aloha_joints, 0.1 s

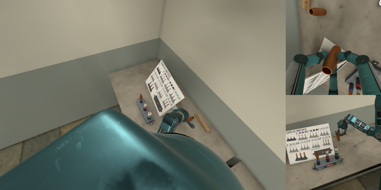R joints -22 -11 126 -31 -64 -125, 437 89 168, 39 17 -90, -84 46 -28, 25, tips 0 -24 152, 16 9 151, -18 10 153. Torso joints 837. Base. Camera 74 53 867, 34 40 -85, 76 -65 0
[-0.378, -0.189, 2.191, -0.542, -1.112, -2.179, 0.17, 0.000, -0.024, 0.152, 0.016, 0.009, 0.151, -0.018, 0.010, 0.153, 0.837, 0.000, 0.000, 0.000]

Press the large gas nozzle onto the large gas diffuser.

[-0.526, -0.267, 2.321, -0.559, -1.178, -2.173, 0.07, 0.000, -0.012, 0.148, 0.008, 0.004, 0.147, -0.006, -0.001, 0.146, 0.837, 0.000, 0.000, 0.000]
